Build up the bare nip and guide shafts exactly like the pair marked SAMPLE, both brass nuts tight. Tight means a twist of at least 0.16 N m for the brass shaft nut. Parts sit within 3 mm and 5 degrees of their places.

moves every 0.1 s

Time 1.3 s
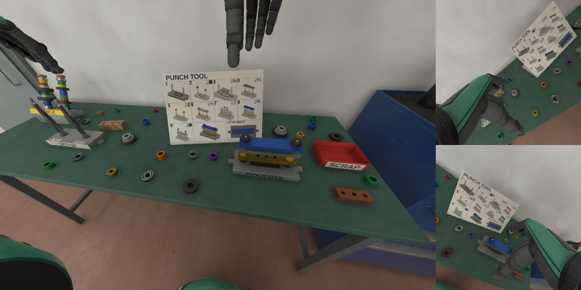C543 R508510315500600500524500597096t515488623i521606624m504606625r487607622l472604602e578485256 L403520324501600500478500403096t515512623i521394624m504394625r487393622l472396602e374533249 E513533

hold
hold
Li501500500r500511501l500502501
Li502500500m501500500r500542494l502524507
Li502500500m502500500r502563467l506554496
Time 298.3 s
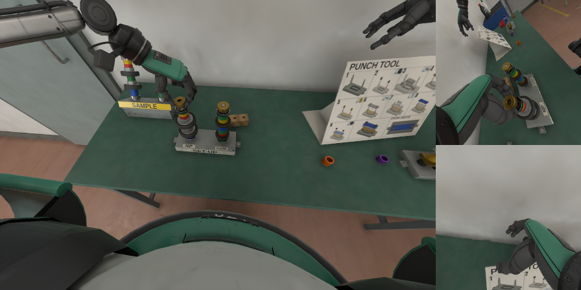C559 R617551372453587516531500595070t515504624i524589625m506589625r490540566l479540559e617517258 L471574332500600500401500488028t515477624i524434625m506433625r490457556l478458551e385520279 E508555

L501500501500557500500
L501500501499558500500e536498538
L501500500499558500500
L501499500500557501500
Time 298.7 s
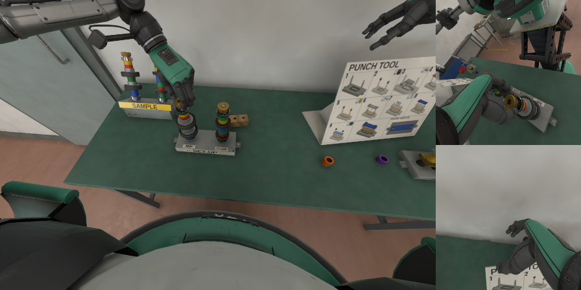C559 R617551372453587516531500595070t515504624i524589625m506589625r490540566l479540559e617517258 L472575332501600501429500571028t517476624i524433625m506433625r490457556l478458551e399521294 E508555

L501500501500557501500e542496529
L501500501500558502500e542490524
L501499501500558502500t498484496i499508498
L502498501500557502500e536484514
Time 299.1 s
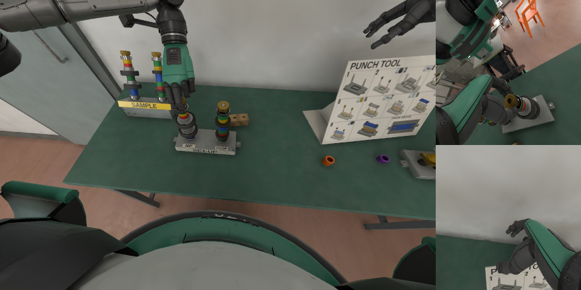C559 R617551372453587516531500595070t515504624i524589625m506589625r490540566l479540559e617517258 L471574332501600500504500600028t517475624i524432626m506432625r490457556l478458551e414518303 E508555

L501499500500557501500e532475508
L501498500501556502500t496486497i498510498m499510496e524477504
L501498500500539502500
L501498500500518502500
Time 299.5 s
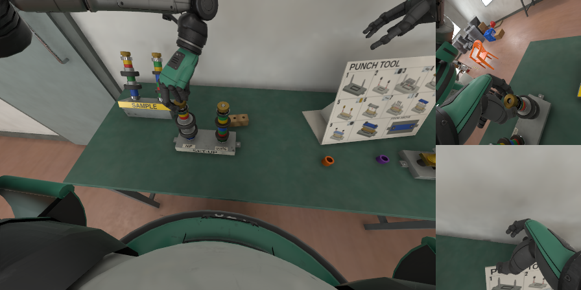C559 R617551372453587516531500595070t515504624i524589625m506589625r490540566l479540559e617517258 L472574332501600500568499573028t516474624i524431626m506431625r490457556l478458551e423511305 E508555

hold
L501498500
Lt498488497i499509498m500509497
L501499499500494501500t499495499i500504499m500504499
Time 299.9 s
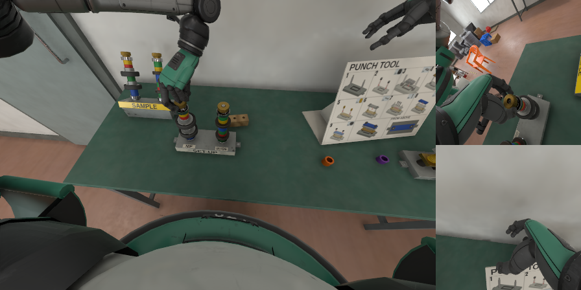C559 R617551372453587516531500595070t515504624i524589625m506589625r490540566l479540559e617517258 L472574332501600500571500570028t515474624i524432626m505431625r490457556l478458551e423511305 E508555

L500499498500485501500t500501500i500499500m500499500e498499499
L500499498500469501500
L500499498500454501500t500501500i499498500m500498500
L499500499500446501500t501501500i499498500m500498500e479504492
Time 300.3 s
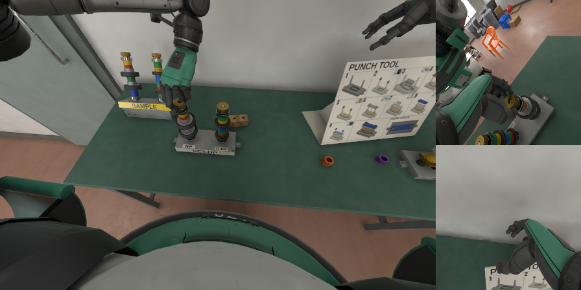C559 R617551372453587516531500595070t515504624i524589625m506589625r490540566l479540559e617517258 L472575332501600500546500589032t515477625i525430626m505430626r490457556l478458551e420513304 E508555

L498500499500444501500t501503500i500496500m500496500
L498499499500444501500m500498500
L499499499500444500500t501502500i500498500e462503479
L499500499500444500500r500501502l500501501
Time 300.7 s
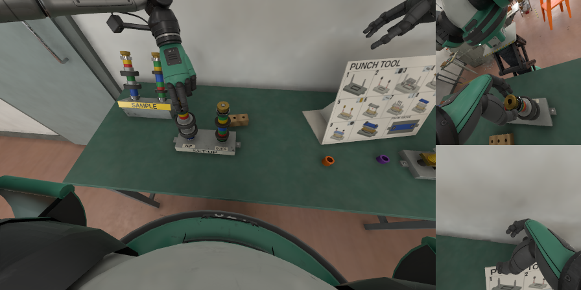C559 R617551372453587516531500595070t515504624i524589625m506589625r490540566l479540559e617517258 L472574332500600500458500591038t516480625i524426626m505427626r490457556l478458551e407514298 E508555

L499499499500444500500t500499500r500500504l500500503e461498470
L500500498500444500500i500501500m501500500r500501504l500501504
L500500498500444500500t499499500r500502506l501503504
L500500498500445500500r500502505l501502505e468500463
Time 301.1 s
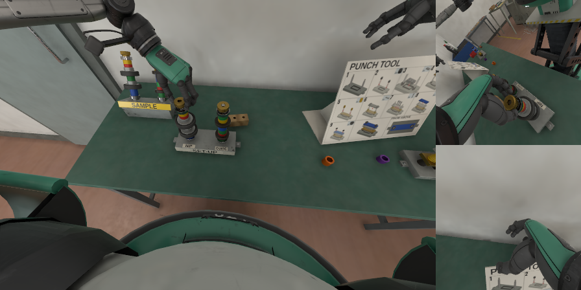C559 R617551372453587516531500595070t515504624i524589625m506589625r490540566l479540559e617517258 L471574332499600500405499533038t516480625i524427626m506427626r490459561l478460555e391514285 E508555

L500500499500446500500r500502503l501501503
L501499499501450500500r500500502
L501500499501455500500r500500502l500500501
L501500499500458500500
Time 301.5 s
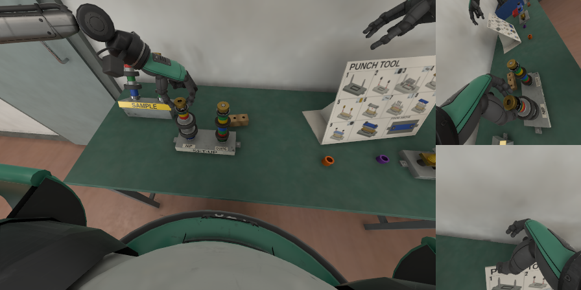C559 R617551372453587516531500595070t515504624i524589625m506589625r490540566l479540559e617517258 L471574332499600500408499462037t515479625i524427626m506427626r490460565l479461558e383514273 E508555

L500500500500458500500l500500501e493508492
L500499500501457500500e497514500
L499500500501454500500e503512509
L499500501500450500500
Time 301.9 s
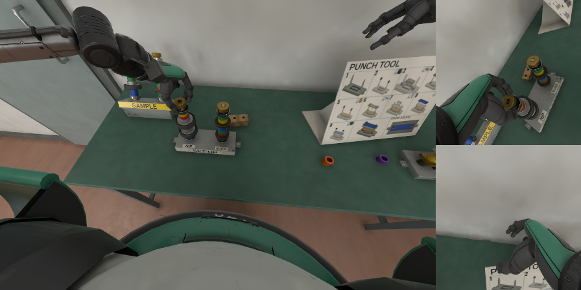C559 R617551372453587516531500595070t515504624i524589625m506589625r490540566l479540559e617517258 L471574331500600500447500415037t515479625i524427626m506427626r490460566l478461559e382518273 E508555

L500499501500447500500
L500499501500445501500
L500499501500444501500
L500500501500443501500e547480541
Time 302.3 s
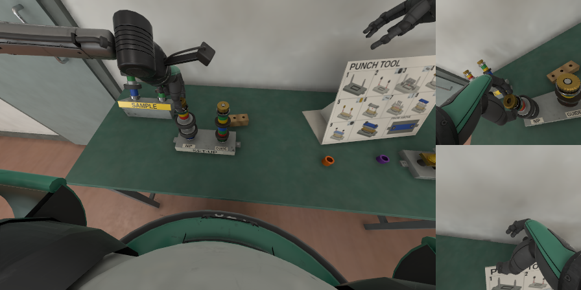C559 R617551372453587516531500595070t515504624i524589625m506589625r490540566l479540559e617517258 L471574332501600500522499402037t515479625i524427626m506427626r490460566l478461559e393513287 E508555

L500500500500443501500
L499500500500444502500e549485530
L500500499499444502500e551474521
L500499499499444501500e549467512
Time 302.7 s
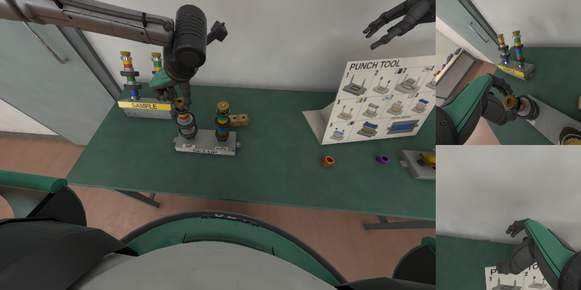C559 R617551372453587516531500595070t515504624i524589625m506589625r490540566l479540559e617517258 L471574332501600501580500440037t515479625i524427626m506427626r490460566l478461559e413505299 E508555

L500499499499446501500e541473506
L500499500499454501500e530484504
L499500500499462501500e526484500
L499499499499469500500e533468491
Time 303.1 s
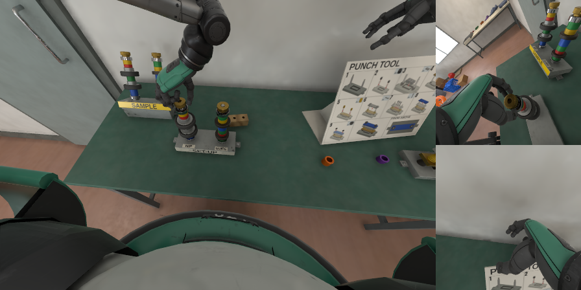C559 R617551372453587516531500595070t515504624i524589625m506589625r490540566l479540559e617517258 L471574332500600500600500508037t515479625i524427626m506427626r490460566l478461559e427496300 E508555

L499499499500481500500e527472490
hold
L500500499500499500500
hold
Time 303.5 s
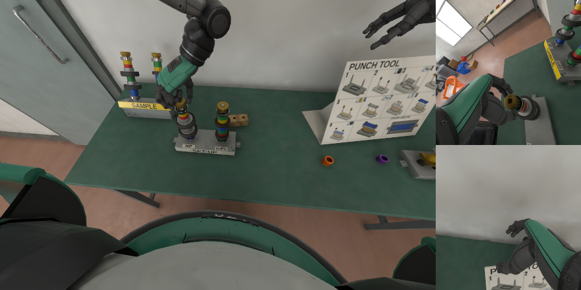C559 R617551372453587516531500595070t515504624i524589625m506589625r490540566l479540559e617517258 L471574332500600500595500531037t515479625i524427626m506427626r490460566l478461559e434489298 E508555

hold
L500500500499503500500t500496500i500506500m500504500
L500500500499507500500t500494500i500508500m500506500
L500500500500511500500i500508500m500506500
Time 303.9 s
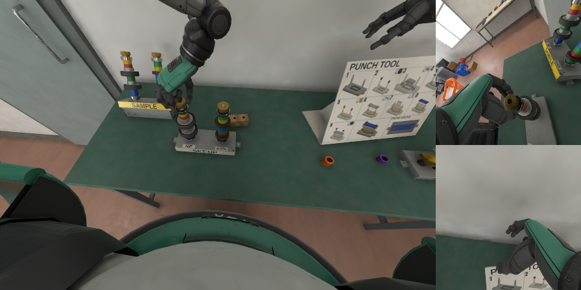C559 R617551372453587516531500595070t515504624i524589625m506589625r490540566l479540559e617517258 L471574332500600499596500526032t515477625i524431626m506430626r490460566l478461559e434489298 E508555

L500500500500517499500t500500499i499503499m500506499
L500500500500532499500t500495499i499506498m500502499e492491492
L500500500500547500500t500486497i498510497m500505498r500500498l500500499
L500500500500554500500t501478495i498513497m500508497r500500497l501500497e467501491
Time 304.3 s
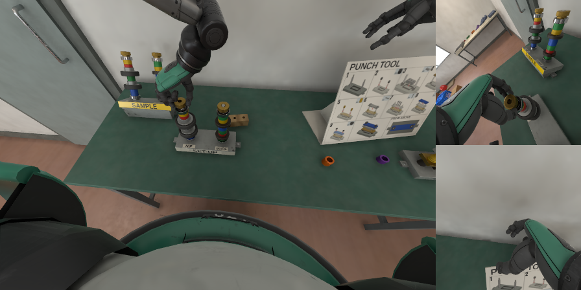C559 R617551372453587516531500595070t515504624i524589625m506589625r490540566l479540559e617517258 L471574332500600499599500483029t516477625i524433626m506433625r490460566l478461559e430486295 E508555

L501499499500556499500t501476493i498514496m500509496e451517493
L500499500500556499500m500510496r500500497l501499497e443525490
L501500500501556499500r500500497e441531485
L501499499501556499500l500499498e440536478
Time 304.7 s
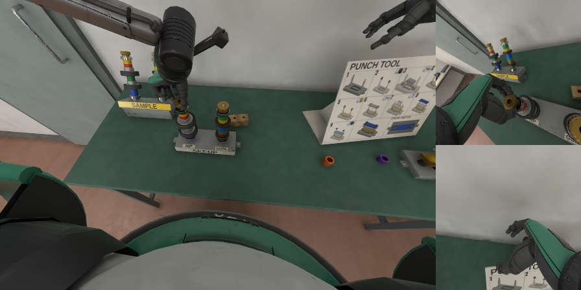C559 R617551372453587516531500595070t515504624i524589625m506589625r490540566l479540559e617517258 L471574332500600499556499417027t515475624i524433626m506433625r490460562l479460555e408495290 E508555

L501499499500555499500r500500497l500500498e442538471
L502499499500555500500e448541467
L501499498500555500500r500499497l500499498
L501499498500552499500
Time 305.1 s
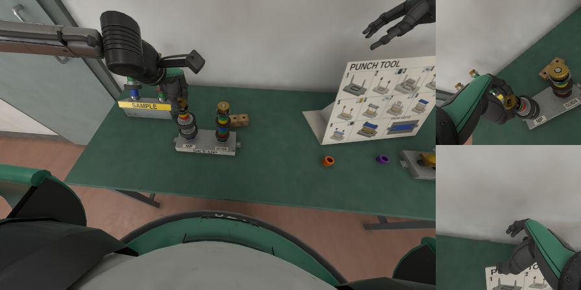C559 R617551372453587516531500595070t515504624i524589625m506589625r490540566l479540559e618517258 L471575332499600499489499401027t514475624i524433626m506432625r490460559l479460553e387511278 E508555

L501499498500549499500
L501499498500547499500t504478494m499511496r499499499l500499499
L501499498500546499500
L501499498499545499500
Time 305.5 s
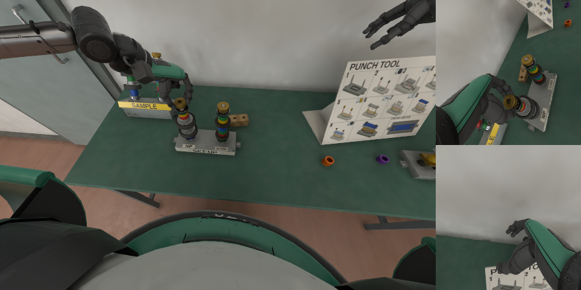C559 R617551372453587516531500595070t515504624i524589625m506589625r490540566l479540559e617517258 L471575332499600500422500438027t514475624i524433626m506433625r490458557l478458552e381517271 E508555

L501499499499546500500r500499499l500500499e505512514
L501499498499548500500
L500499498499551499500
L500499498499554499500
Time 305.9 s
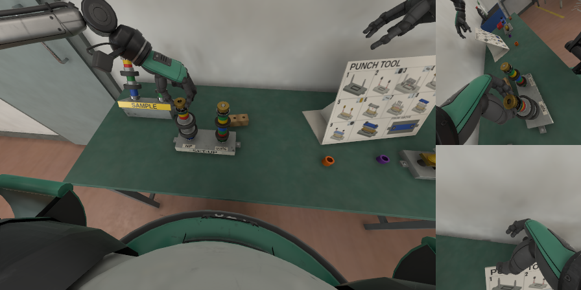C559 R617551372453587516531500595070t515504624i524589625m506589625r490540566l479540559e617517258 L471575332500600500400500501027t515475624i524433626m505433625r490458556l478458551e386521279 E508555

L500499498500556500500
L500499499500557500500
L500499499500557500500e538499535
Re500499501 L500499499500556500500e540494531
